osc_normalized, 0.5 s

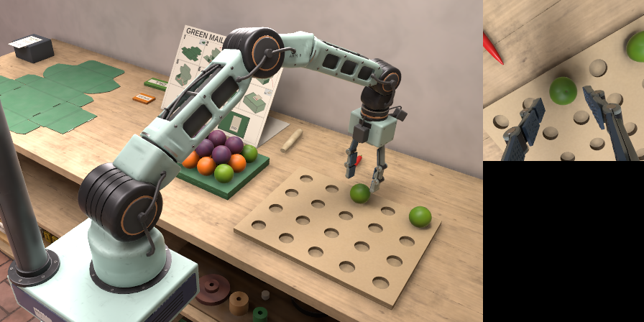R 631 -217 90, 0 0 -100, -28 -96 0, 67. Base. Camera -401 -537 842, 69 46 -56, 56 -83 0

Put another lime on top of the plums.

[-0.001, -0.001, -0.234, 0.000, 0.000, 0.000, 0.14, 0.000, 0.000, 0.000]
